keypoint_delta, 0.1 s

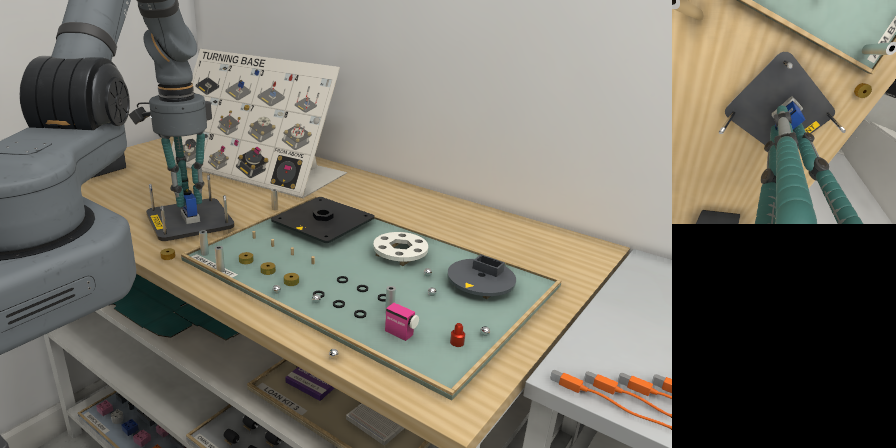R -291 464 1086, 1 100 -1, 44 -1 -90, 24. Camera 1319, 0 43 90, 100 -1 0

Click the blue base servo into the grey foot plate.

R500504500511499479490499521
